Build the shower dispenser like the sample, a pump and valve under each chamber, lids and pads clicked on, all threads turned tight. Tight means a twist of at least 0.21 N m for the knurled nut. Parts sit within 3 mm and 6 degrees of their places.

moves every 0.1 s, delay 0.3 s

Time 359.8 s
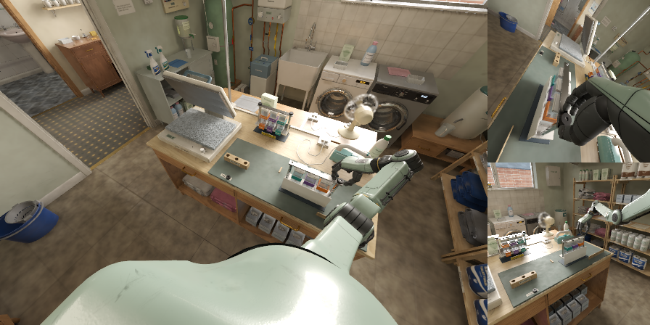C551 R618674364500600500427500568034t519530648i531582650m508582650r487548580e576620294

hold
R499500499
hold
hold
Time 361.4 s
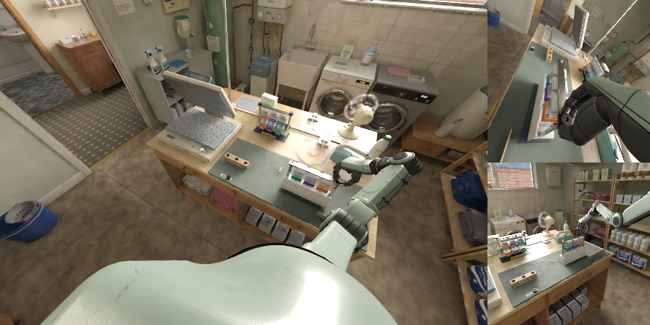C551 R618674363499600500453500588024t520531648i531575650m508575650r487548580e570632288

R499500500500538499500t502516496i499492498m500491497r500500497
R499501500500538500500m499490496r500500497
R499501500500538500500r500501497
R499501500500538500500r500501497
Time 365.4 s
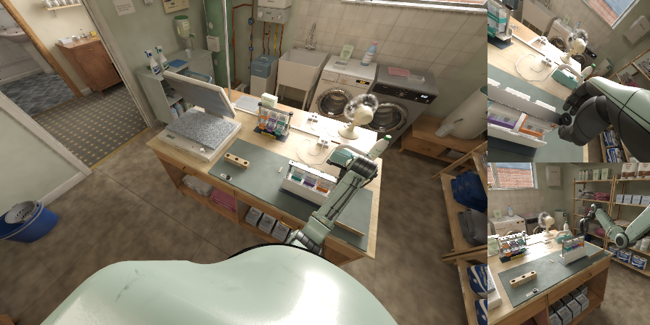C551 R618674363501600500555500583034t519530648i531582650m508582650r487549579e549651280

R500500500500463502500
R500500500500462502500
R500500500500461502500
R500500500500464501500
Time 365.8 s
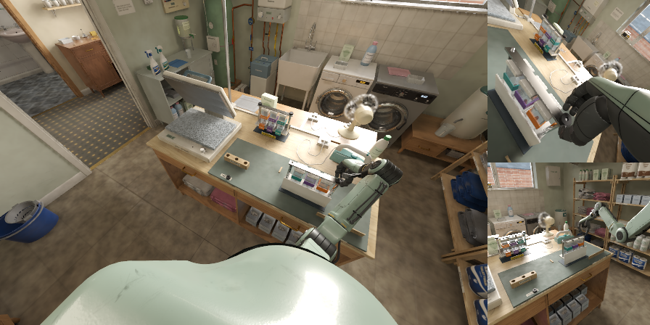C551 R618674364501600500501500600034t519530648i531582650m508582650r487549580e559644282

R500499499500469501500
R500499499500472501500
R500499500499474501500
R499500500499476500500
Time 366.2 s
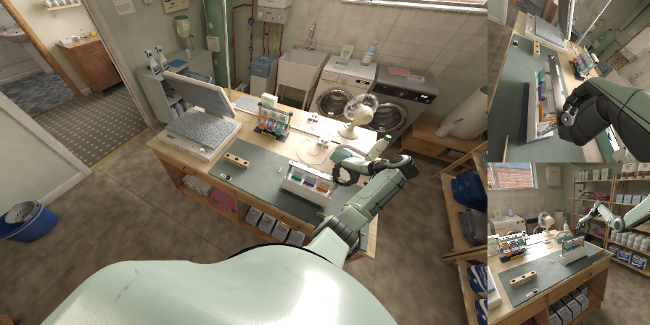C551 R618674364500600501454500589034t519530648i531582650m508582650r487549580e568635286

R500500500500479500500
R500500500500485500500
R500499500500493500500
hold
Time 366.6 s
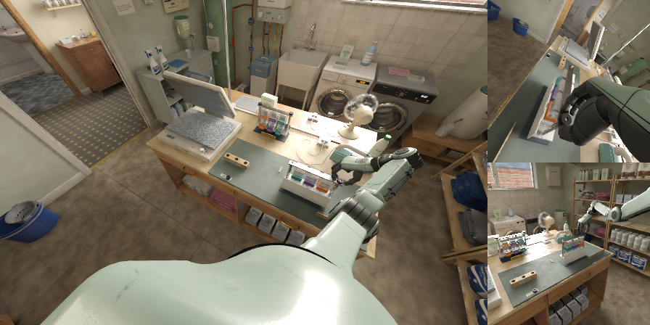C551 R618674363500600500424500565034t519530648i531582650m508582650r487549580e576620294

hold
R500500500500501500500i500499500m500498499
R500501500500502500500t500504500i500496500m500494499
R500501500500503500500i500495500m500495500
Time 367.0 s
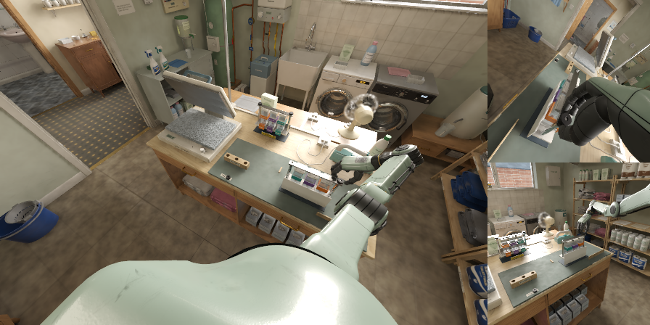C551 R618674363499600500418499557034t519530648i531582650m508582650r487549580e579613297

R500501500500504500500t500504500i500495500m500496500
R500500500500511500500t500499500i500495500m500496500
R499500500500519500500i500495500m500495500
R499500500500523500500i499500500m500495500
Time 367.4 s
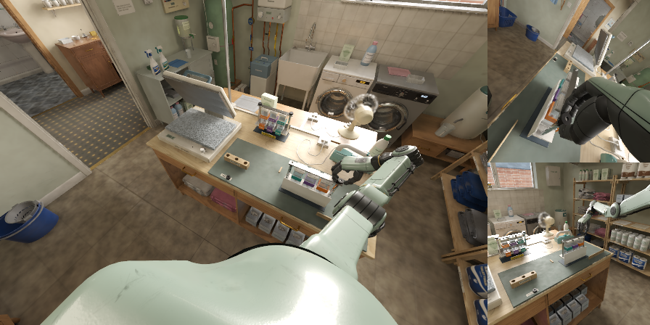C551 R618674363499600500420499560026t519532648i531577650m508577650r487549580e578615296

R500500500500524500500t501507499i499498499m500499499r500500499
R501501500500527500500t502514497i499496498m500496497r500500496
R501501499500532500500t502520495i499492497m500493496
R500500500500535500500t502518496r500500496
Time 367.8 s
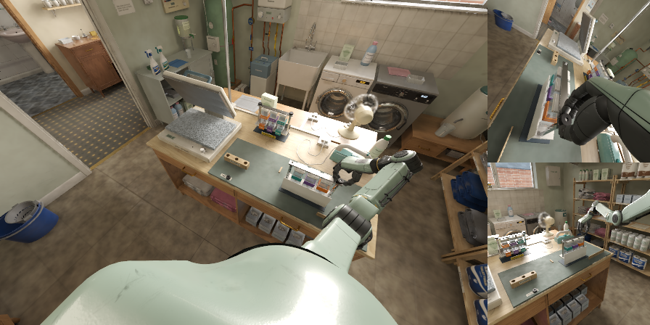C551 R618674364499600500443500582024t519531648i530575650m508574650r487549579e572629289

R499500500500536500500i499491498m499492497r500500497
R499500500500538499500r500500497
R499500500500538499500r500501497
R499501500500538500500r500501497
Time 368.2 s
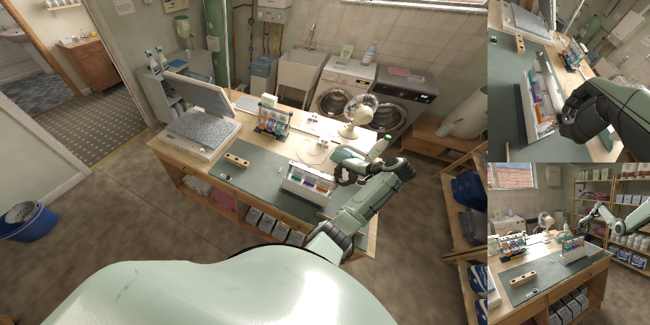C551 R618674363499600500485500599021t519534648i531574649m508574649r487549575e564639284

R499501501500537500500
R499501501500537499500r500501497
R499501501499536499500
R499501501499536500500
